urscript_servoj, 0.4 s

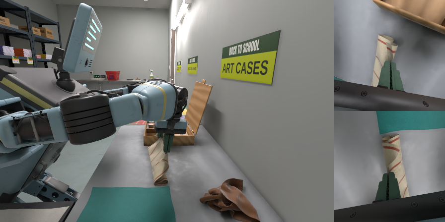R joints 141 28 -98 81 112 -93 -44, 569 -142 103, -12 6 -99, -99 -12 11, 2. L joints 133 9 -85 73 104 -97 -17, 547 -5 103, -11 -7 -99, 99 12 -12, 2. Torso joints 276. Base. Camera 524 -751 398, 7 97 -23, 100 -6 2
servoj([2.4620, 0.4843, -1.7113, 1.4133, 1.9478, -1.6230, -0.7694]) # right
rq_move(251) # right
servoj([2.3273, 0.1528, -1.4838, 1.2741, 1.8080, -1.6934, -0.2884]) # left
rq_move(251) # left
set_torso([0.276])
set_base([0.000, 0.000, 0.0000])

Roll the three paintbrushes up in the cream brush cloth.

servoj([2.3935, 0.3942, -1.7217, 1.2148, 1.9457, -1.6566, -0.8741]) # right
servoj([2.2875, 0.1016, -1.5196, 1.0918, 1.8242, -1.6928, -0.4148]) # left
rq_move(254) # left
